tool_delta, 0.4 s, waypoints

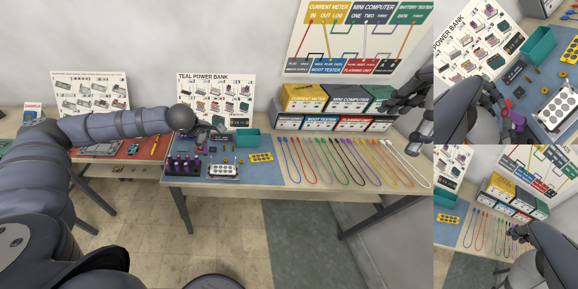R 316 180 223, 0 100 0, 34 0 94, 96, tips 15 -12 123, 21 106 124, 4 106 125, -13 107 122, -28 104 102. L -48 447 437, 0 100 0, -28 0 -96, 5, tips 18 -32 106, 18 -60 108, 6 -45 63, -10 -42 56, -22 -42 51. Base. Camera 620, 0 71 70, 100 0 0

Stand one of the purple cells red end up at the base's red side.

R500500500 L532485505500500475495t501491495i502510495m500500500r500500500l501501501 B500500500
